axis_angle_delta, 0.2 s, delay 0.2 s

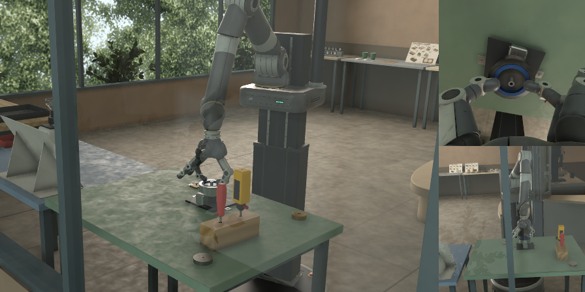R 458 -39 880, 1 1 -100, -7 -100 -1, 42, tips 0 -34 156, 30 125 157, 0 32 157, -30 123 158. Camera 2114 914 1529, -84 -47 -26, -49 87 2

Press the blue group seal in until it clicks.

position: 0.0 -0.1 0.6; rotation: -0.57 0.37 0.74 0.7; gripper: 4.4; thumb: 0.0 -0.3 0.4; index: 0.0 -0.4 0.3; middle: 0.0 0.3 0.6; ring: 0.0 0.0 0.0
